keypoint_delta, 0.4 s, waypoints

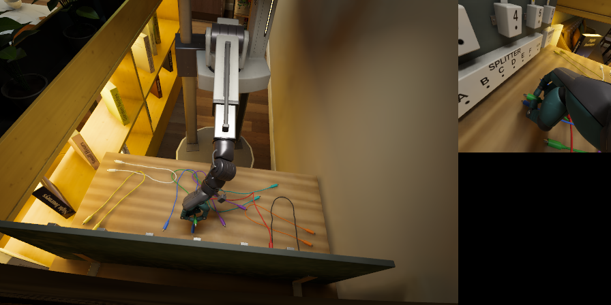R -45 835 282, 10 88 -46, -99 5 -13, 0, tips 18 36 105, 20 58 103, 7 32 76, -8 28 69, -16 30 60. Base. Camera 899, 8 81 58, 100 -9 0

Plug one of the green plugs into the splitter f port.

R431466480519495498510501501t501511493i501490494m500500495r500500496l500501498 B499500500
